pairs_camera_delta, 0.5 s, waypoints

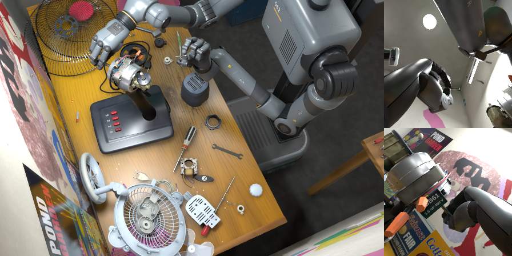R -278 -192 1147, -52 67 52, -38 36 -85, 0, tips 16 43 121, 24 50 124, 6 49 121, -14 43 56. L -22 -215 1134, -44 41 -80, -28 78 56, 0, tips 17 -38 107, 24 -51 109, 6 -45 65, -13 -42 58. Base. Camera 1384, 4 -38 -93

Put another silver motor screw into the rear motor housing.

R: position x=+1 y=-1 z=-1 rotation rx=-0.1 ry=+0.0 rz=-0.1 grip=+1 thumb thumb_x=+6 thumb_y=+28 thumb_z=-15 index index_x=-1 index_y=-18 index_z=-9 middle middle_x=+0 middle_y=-9 middle_z=-5 ring ring_x=+0 ring_y=-1 ring_z=+0 | L: position x=-1 y=+14 z=+37 grip=+1 thumb thumb_x=+1 thumb_y=-2 thumb_z=-1 index index_x=+0 index_y=+3 index_z=-2 middle middle_x=+0 middle_y=+0 middle_z=+0 ring ring_x=+0 ring_y=+1 ring_z=+1 | base forward=+0 left=+0 turn_left=+0.0
